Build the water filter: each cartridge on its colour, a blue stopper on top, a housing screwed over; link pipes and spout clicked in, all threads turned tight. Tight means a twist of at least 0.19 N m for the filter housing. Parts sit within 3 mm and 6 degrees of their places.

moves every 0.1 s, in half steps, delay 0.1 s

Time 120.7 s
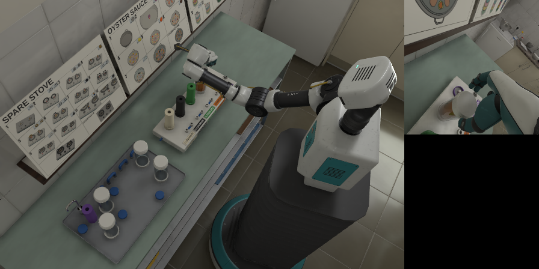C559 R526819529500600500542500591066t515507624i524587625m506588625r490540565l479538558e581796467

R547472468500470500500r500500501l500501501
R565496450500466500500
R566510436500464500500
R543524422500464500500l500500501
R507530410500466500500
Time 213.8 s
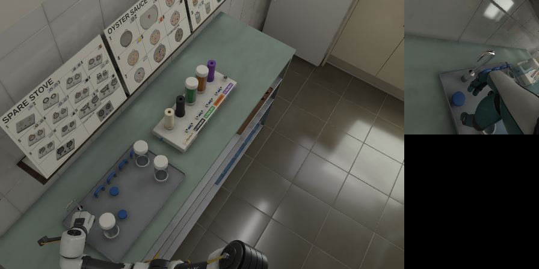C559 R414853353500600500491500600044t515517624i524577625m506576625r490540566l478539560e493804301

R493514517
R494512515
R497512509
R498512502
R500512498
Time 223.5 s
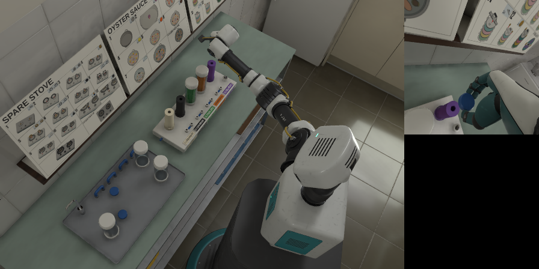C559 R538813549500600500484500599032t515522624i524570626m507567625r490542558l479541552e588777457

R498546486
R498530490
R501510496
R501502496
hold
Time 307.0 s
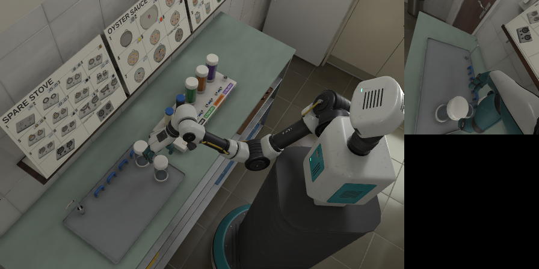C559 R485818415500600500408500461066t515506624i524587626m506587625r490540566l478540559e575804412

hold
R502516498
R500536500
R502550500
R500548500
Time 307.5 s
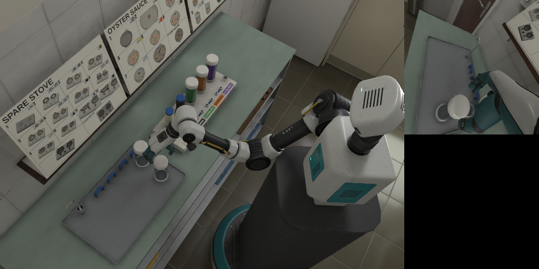C559 R485822416500600500408500461066t515506624i524587626m506587625r490540566l478540559e576805413

R502542500
R502530500
R504522497
R501516496
R502508498
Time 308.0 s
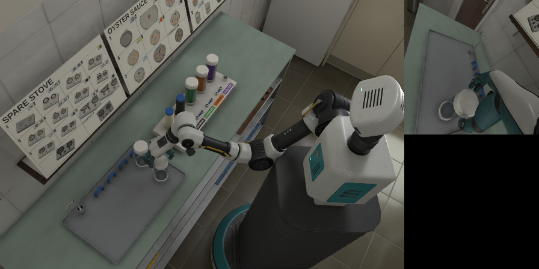C559 R485831416500600500408500461066t515506624i524587626m506587625r490540566l478540559e579808413

hold
hold
hold
Rt500511500i500489500m500488500
hold
Rt500511500i500489500m500488500
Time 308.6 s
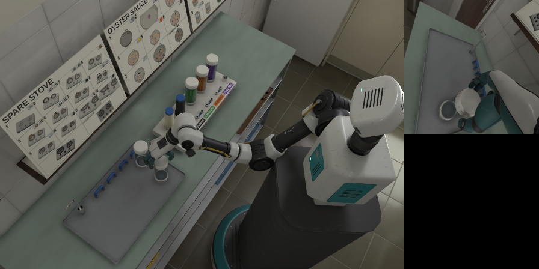C559 R485833416500600500408500461063t515508625i524586626m506585625r490540566l478540559e580808414

Rt501502500i499500500m500499500
Rt501510499i499497499m500497499r500500498l501500499
Rt501519498i499493499m500493498r500500497l501500497
R502490502t501521496i499490498m500491497
R503476508t501521496i499488498m500488497r500500497
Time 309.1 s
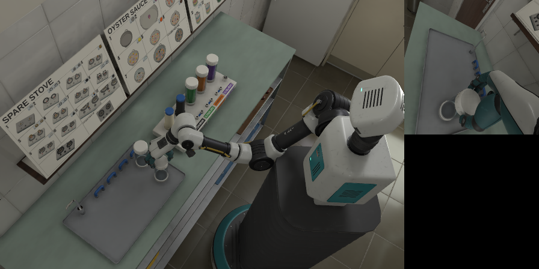C559 R485833416500600500408500461052t515513625i524580626m506580626r490540564l479540558e580808414

R506452521r500500497l500500498
R509426541l500500498
R512410559t501521497i499489499r500500497l500501498
R513404567
R514404571r500501497l500501498
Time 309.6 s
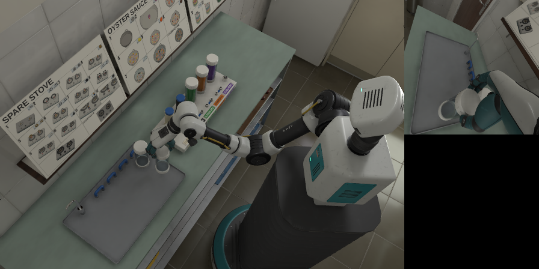C559 R486821424500600500408500461051t515513624i524579625m506579625r490540560l479540554e577807420

R514406573
R515410577500498500500
R516412580500496500500r500501498l500501498
R515420587500492500500
R516432593500490500500
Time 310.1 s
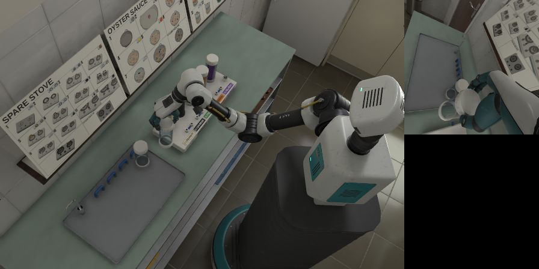C559 R489799443500600500408500460051t515513624i524579625m506579625r490541557l478541552e571799441

R519446600500488498500r500502499
R526458605500486500500
R532476606500484500500
R537490607500484500500
R539498607500488500500
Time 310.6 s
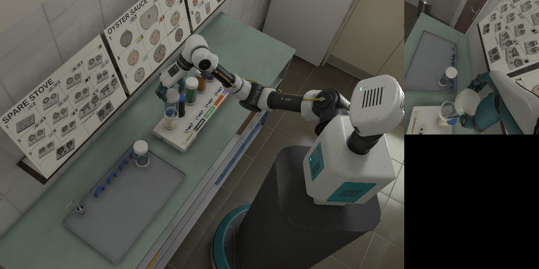C559 R494787468500600500413500450051t515513624i524579625m506579625r490543556l478542551e575787469

R538498603500492500500
R533502586500494500500
R522506557
R511508529
hold
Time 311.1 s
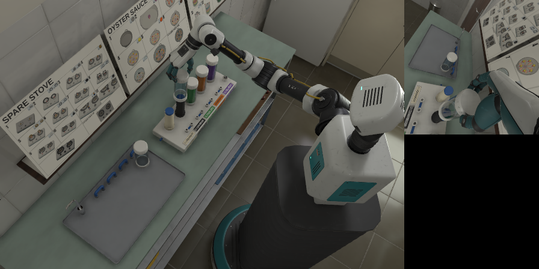C559 R502788492500600500417500444051t515513624i524579625m506579625r490543556l478542551e587778486

hold
hold
hold
R502504498
R502512498
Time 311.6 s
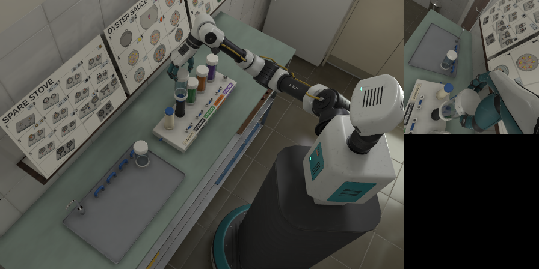C559 R502789493500600500417500444051t515513624i524579625m506579625r490543556l478542551e588777487

R501522496
R503528495500502502500
R504538497
R504546497
R502552498
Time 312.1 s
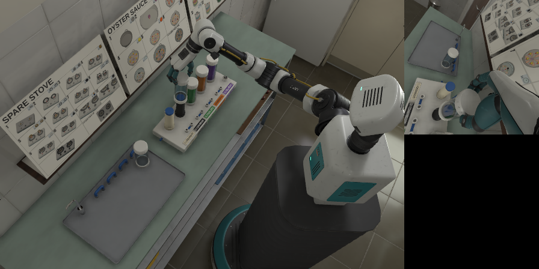C559 R502796493500600500417500445051t515513624i524579625m506579625r490543556l478542551e590780487

R502554498
R502554498
R502554498
R502550498
R504546497
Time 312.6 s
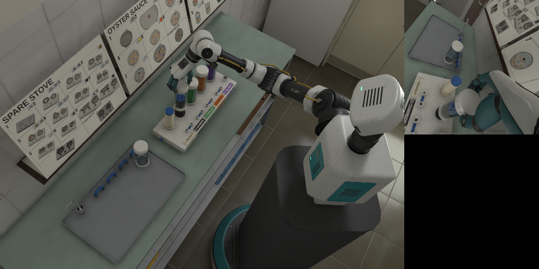C559 R502810493500600500417500445051t515513624i524579625m506579625r490543556l478542551e593785485

R503536495
R504528497
R502518498
R502512498
R502506498
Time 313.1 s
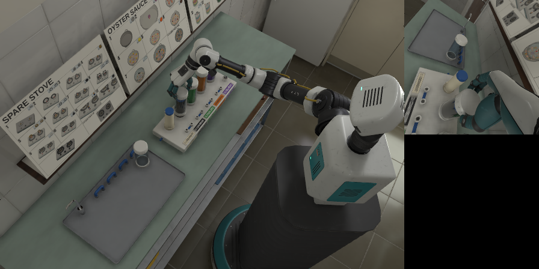C559 R502820493500600500417500445051t515513624i524579625m506579625r490543556l478542551e595788483

R502504498
hold
hold
hold
R504496497500536500500
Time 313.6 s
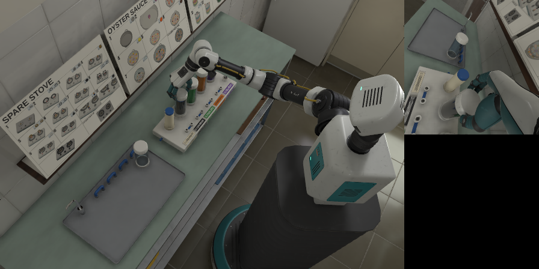C559 R502822493500600500417500445051t514513624i524579625m506579625r490543556l478542551e594789482

R502496498500574500500
R503496495500598500500
R501496496500602500500
R501496496500604500500
R502496498502608500500
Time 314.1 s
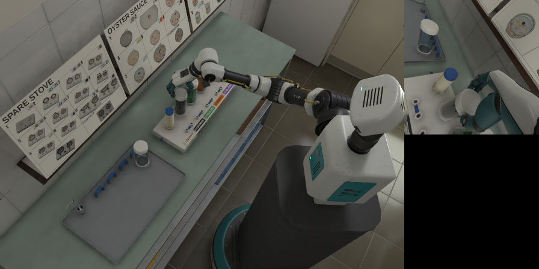C559 R502822493500600500400500498051t513514624i524579625m506579625r490543556l478542551e601795479

R502496498502608500500
R502496498502610500500
R502496498502612500500
R502496498502612498500
R502496498502610498500
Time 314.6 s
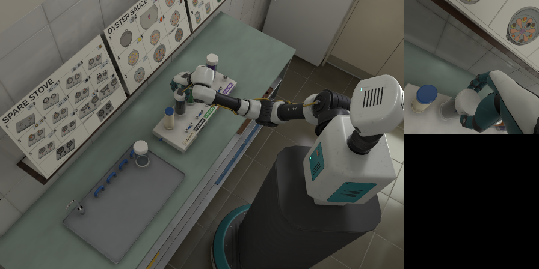C559 R502822493500600500438500579051t514513624i524579625m506579625r490543556l478542551e590806458

R501496496502610498500
R501496496502610500500t503522497r499500500
R502496498500608500500
R502494498500580498500
R502494498502540498500
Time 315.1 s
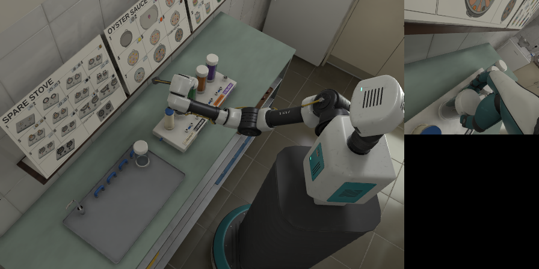C559 R502822493499600500526500597051t514513624i524579625m506579625r490543556l478542551e569797444

hold
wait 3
R501494496500500500500
hold
Rt504522496
hold
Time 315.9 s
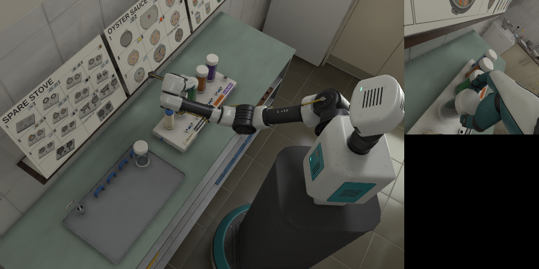C559 R502822493500600500542500591051t514513624i524579626m506579625r490543556l478542551e565793443

hold
R500494498t502514498i499493499m500492498
Rt500503500i500498500m500498500
Rt500498500i500501500m500502500
Rt500496500i500503500m500503500
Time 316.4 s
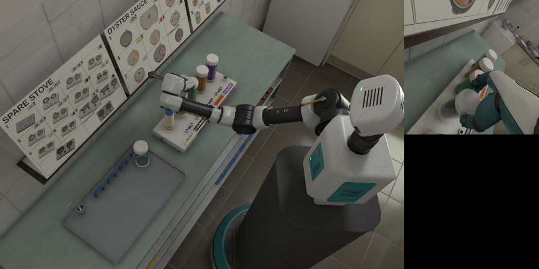C559 R502822493501600500542500591052t515513624i524580626m506580626r490543556l478542551e565793443

Rt500494500i500506500m500506500r500500501l500500501
Ri500506500m500506500r500499504l500498504
Rt500498500i500504500m500504500l500499503
Ri499501500m500501500r500498507l501498505
R504496497500488500500t501501500r500500504l500500503
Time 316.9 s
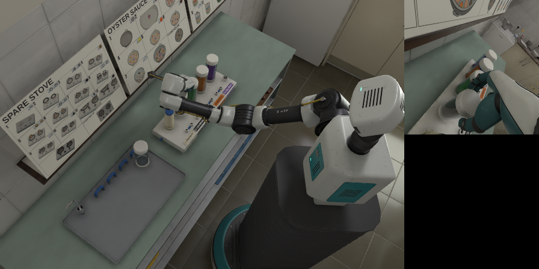C559 R502822493500600500542500591065t514507624i524587626m506587626r490542559l478540554e565792443

R504496497500450500500r500500504l500500503
R504498497500414500500i500499500r500500502l500500502
R504498499500396500500r500500502
R504496499500392500500l501500501
R502496498500390500500r500500501l501500501
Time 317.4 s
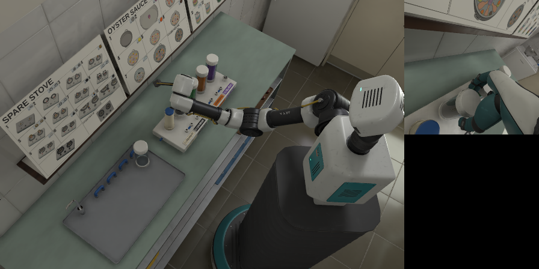C559 R502822493501600500496500600063t515508624i524586626m506586626r490541564l478540558e575802446

R502496498500390502500r500499501
R502496498498390502500
R502496498498390500500r500499501l500499501
R502494498498392500500
R502494498498392500500
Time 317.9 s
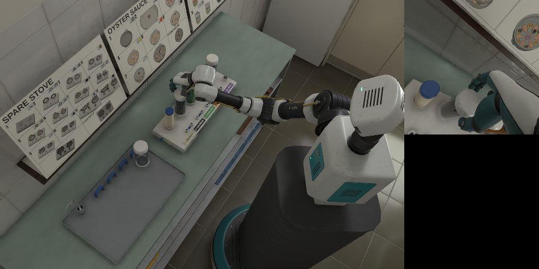C559 R502822493501600501417500556063t515508624i524586626m506586626r490540566l479540559e595804465

R502496498498394502500
R500496498498396500500
R500496498496400501500
R500494500496400501500
R500496500498400500500
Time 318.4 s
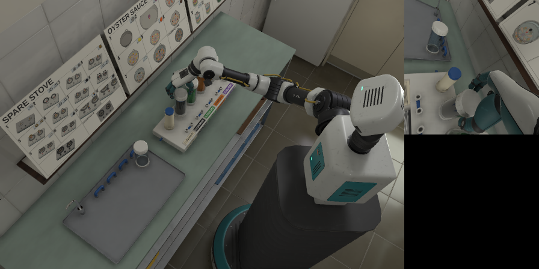C559 R502822493501600501405501469063t515508624i524586626m506586626r490540566l478539560e599792481

R500494500498400500500
R500494498498408500500
R502494498500420500500
R501496496500428500500
R503494495500446500500
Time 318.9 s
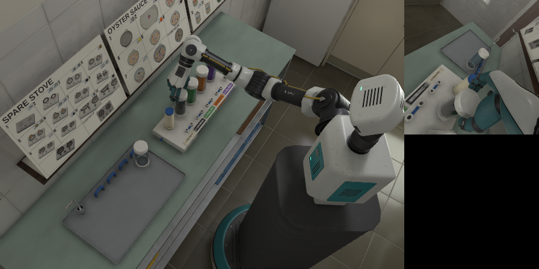C559 R502822493500600500456500410063t515508624i524586626m506586626r490540566l478539560e577782476

R505494493500472500500
R506496497
hold
hold
Rt500507500i500494500m500493500
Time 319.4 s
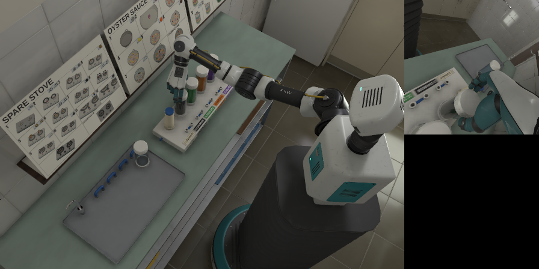C559 R502822493500600500479500402063t515508624i524586626m506586626r490540566l478539560e568774472

Rt500512500i500489500m500488500
Ri500489500m500488500
Rt500501500i500501500m500500499
Rt500506499i499500499m500500498r500500499l501500499
Rt500512498i499498499m500498498r500500497l501500497
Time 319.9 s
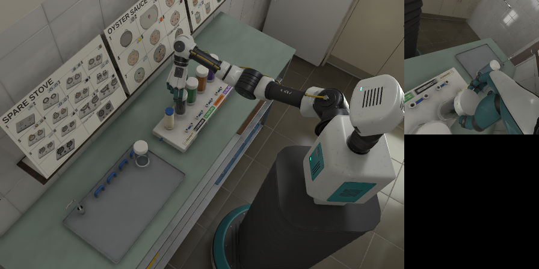C559 R502822493500600500478500402054t515511625i524581626m506580626r490540566l478539560e568774472

R504496497500506500500t501513498i499495499m500496499
R504494497500528500500t501514498i500492499m500493499r500500497
R503494495500552500500t501513499r500500497l501501497
R505494495500566500500
R504496497500580502500r500500497
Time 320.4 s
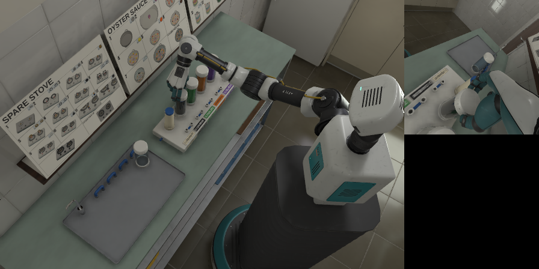C559 R502822493500600500456500410052t515513624i524580625m506579625r490540562l479539556e575780475

R504496497500594502500i499493500r500501497l500500498
R503496495500600500500
R503496495500600500500r500501497l500500498
R501496496500600500500
R501496496500602502500t504514498r500501498l500501498
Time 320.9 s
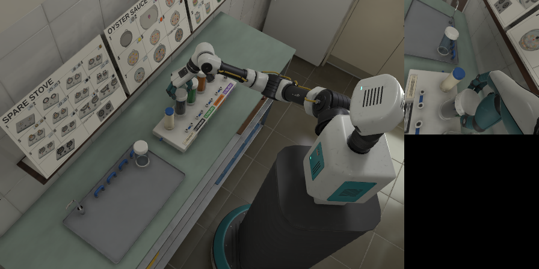C559 R502822493500600501405501469051t513513624i524580625m506580625r490541558l479540553e597791482

R501496496500604500500
R501496496500608500500
R499496496502610500500t505513499r500501499l500501499
R499496496502610500500
R499496496502610498500
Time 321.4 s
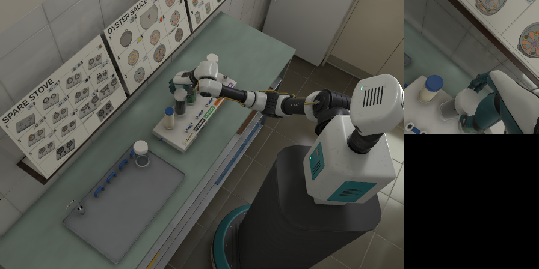C559 R502822493499600500416500555051t514513624i524580626m506580625r490542556l478541551e598803468

R499496496502612498500
R499496496502610498500
R499496496502610498500
R499496496500610498500
R497496496499610496500
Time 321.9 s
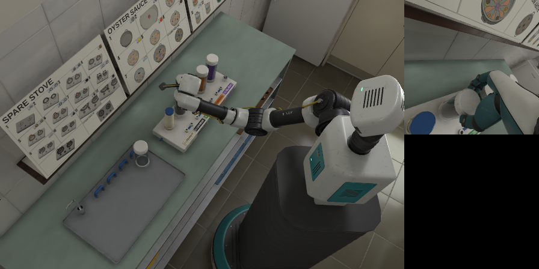C559 R502822493499600500495500600051t515513624i524580626m506579625r490542556l478542550e579803448

R499496496499588496500
R499494496502548498500
hold
hold
hold
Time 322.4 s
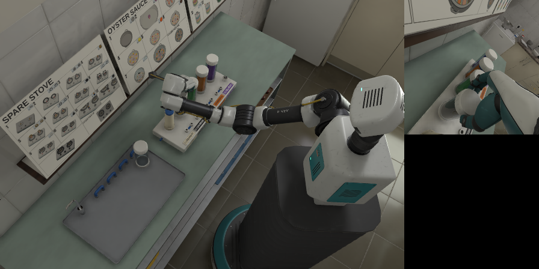C559 R502822493500600500542500591051t514513624i524580626m506579625r490542556l478542550e566793443

Rt502507500i499497500m500497500
Rt499500500i500499500m500500501
Rt500498500i500502500m500502500
Rt500496500i500504500m500504500
Rt501495500i500506500m500506499r500499502l500499501
Rt501496500r500498506l501498505
Rt501498500i500502500r500499505l500499504
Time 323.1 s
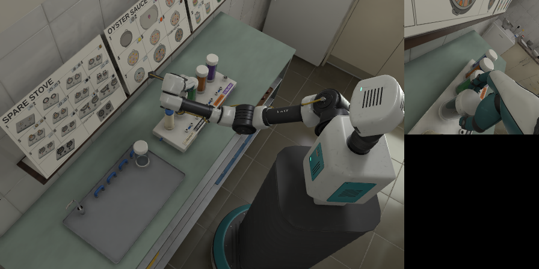C559 R502822493500600500542500591061t514508625i524585626m506585625r490541557l478541551e565793443

Rl501498504
R504498497500478500500r500500502l500499504
R502498498500438500500r500500502l501499504
R502498498500406500500
R504494499500394500500r500500502
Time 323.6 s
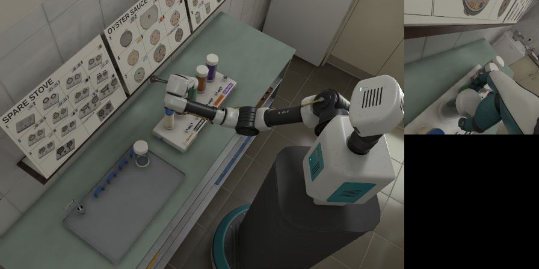C559 R502822493500600500517500598064t515507625i524586626m506586625r490540563l479539558e569797444

R504496497500392500500r500500502l500500501
R504496497500390500500
R502496498500390500500r500500502
R502496498500392502500
R500496498498390502500
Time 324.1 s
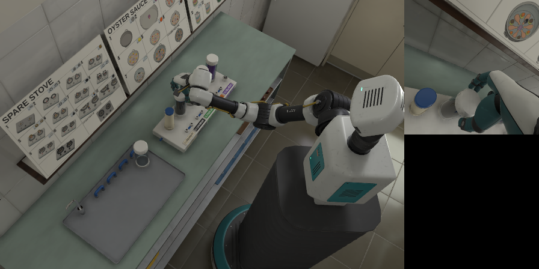C559 R502822493501600501431500573064t515507625i524586626m506586625r490540565l479539559e589806456

R502496498498392500500
R502494498498394500500
R502496498498394500500
R500496500498396500500
R500494500496400501500
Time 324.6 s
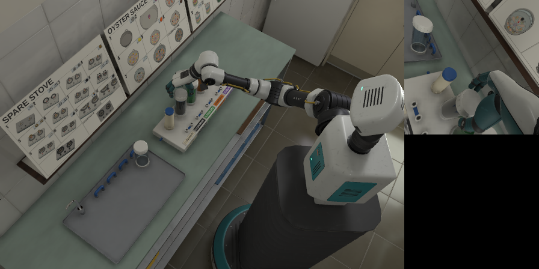C559 R502822493501600502401501489064t515507625i524586626m506586625r491540566l479539559e601796478

R500494500496402501500
R500494500498400500500
R500496500498400500500
R500496498498410500500
R501496496500424500500
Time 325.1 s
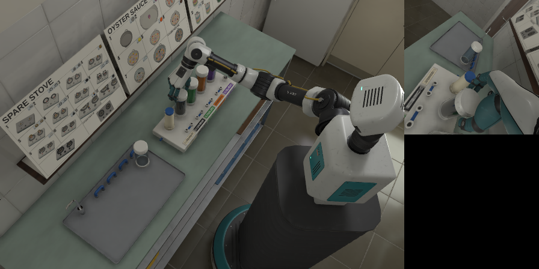C559 R502822494500600500443500418064t515507625i524586626m506586625r491540566l479539559e585786479

R503496495502434500500
R505494495500454500500
hold
hold
hold
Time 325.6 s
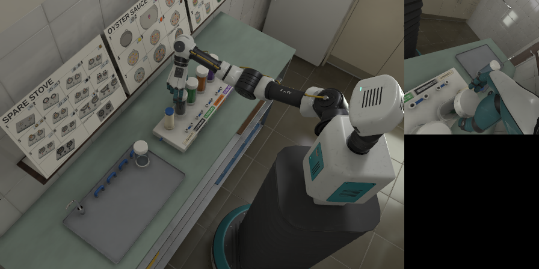C559 R502822493500600499479499402064t515507625i524586626m506586625r491540566l479539559e568774472

hold
hold
R503496495
hold
hold
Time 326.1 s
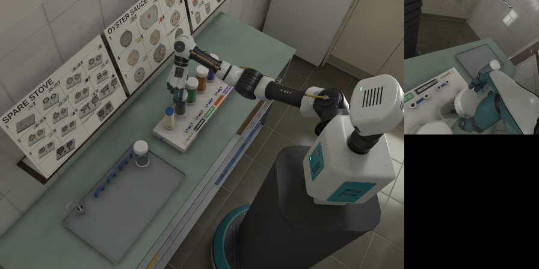C559 R502822493500600500478500402064t515507625i524586626m506586625r491540566l479539559e568775472

hold
Rt500510500i500491500m501489501
Rt500511500i500489500m501488501
Rt500511500i500489500m500488500
Rt500501499i500501499m500500499
Rt501507499i499499499m500499498r500500499l500501499
Rt501512498i499497499m500497498r500500497l501500497
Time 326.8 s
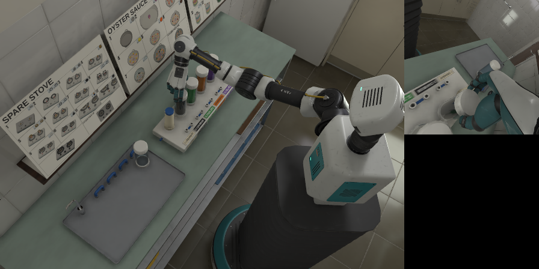C559 R502822493500600500478500402053t515511625i524579626m506579626r491540566l479539559e568775472

R504496497502512500500t501513499i499495500m500495499
R504494497502538500500t501514499i500493500m500492499r500500497l501500497
R506494497500560500500i500492500r499500497l501500497
R506496497500574502500
R504496497500586502500i499493499r500500497l500500498
